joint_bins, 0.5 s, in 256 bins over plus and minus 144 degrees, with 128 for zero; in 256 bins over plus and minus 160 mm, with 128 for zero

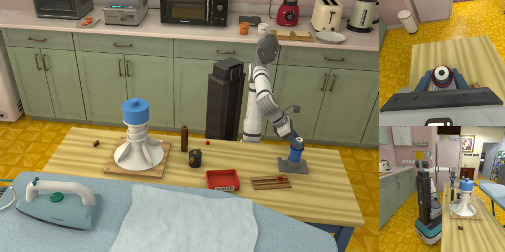R joints 45 -23 113 43 85 94, 355 -80 132, 54 43 -73, 63 -78 1, 53. Torso joints 65. Base. Camera 951 -1227 1028, -62 55 -57, 65 76 2

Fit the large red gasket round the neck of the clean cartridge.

128 128 129 128 127 127 117 128 128 128 128
